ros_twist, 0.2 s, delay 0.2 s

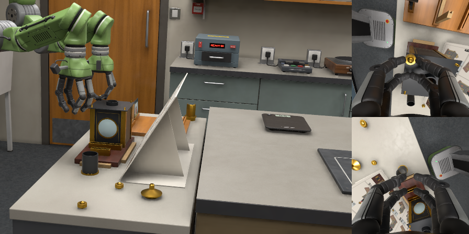R 458 -355 199, 0 0 -100, -91 42 0, 14, tips 18 -15 147, 18 15 147, -18 14 146, -18 -15 147. L 455 -49 168, 0 0 -100, 99 13 0, 18, tips 18 17 146, 18 -17 146, -18 -6 142, -18 5 142. Base. Camera 864 -1706 543, -8 97 -25, 99 9 6

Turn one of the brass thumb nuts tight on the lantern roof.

right_twist: {linear: {x: 0.000, y: 0.000, z: 0.000}, angular: {x: 0.00, y: 0.00, z: 0.00}}
right_gripper: {position: 0.014}
right_thumb: {thumb_x: 0.000, thumb_y: 0.000, thumb_z: 0.000}
right_index: {index_x: 0.000, index_y: 0.000, index_z: 0.000}
right_middle: {middle_x: 0.000, middle_y: 0.000, middle_z: 0.000}
right_ring: {ring_x: 0.000, ring_y: 0.000, ring_z: 0.000}
left_twist: {linear: {x: -0.031, y: 0.017, z: 0.000}, angular: {x: 0.00, y: 0.00, z: -1.86}}
left_gripper: {position: 0.003}
left_thumb: {thumb_x: 0.000, thumb_y: 0.000, thumb_z: 0.000}
left_index: {index_x: 0.000, index_y: 0.000, index_z: 0.000}
left_middle: {middle_x: 0.000, middle_y: 0.000, middle_z: 0.000}
left_ring: {ring_x: 0.000, ring_y: 0.000, ring_z: 0.000}
cmd_vel: {linear: {x: 0.000, y: 0.000}, angular: {z: 0.00}}
